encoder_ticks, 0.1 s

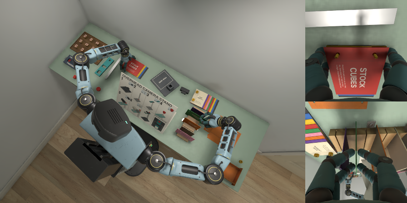R joints 83 68 -92 81 -56 81 2, 476 -316 872, -10 56 -82, -99 -11 4, 4, tips 19 -10 131, 19 11 131, -19 10 131, -19 -9 131. L joints 86 62 -107 80 -88 70 23, 502 407 771, 0 0 -100, 99 11 0, 112, tips 19 70 129, 19 -69 129, -19 -69 129, -19 70 129. Torso joints 628. Base. Camera 96 -219 2009, 22 20 -95, 64 -77 -2
2998,2826,996,2974,1413,2968,2068,4,19,-10,131,19,11,131,-19,10,131,-19,-9,131,3027,2756,831,2955,1046,2840,2315,112,19,70,129,19,-69,129,-19,-69,129,-19,70,129,628,0,0,2048

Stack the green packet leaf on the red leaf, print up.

2995,2824,995,2973,1413,2966,2068,0,19,-5,131,19,6,131,-19,4,131,-19,-5,131,3027,2756,831,2955,1047,2841,2315,112,19,73,126,19,-74,126,-19,-73,126,-19,73,126,628,0,0,2048
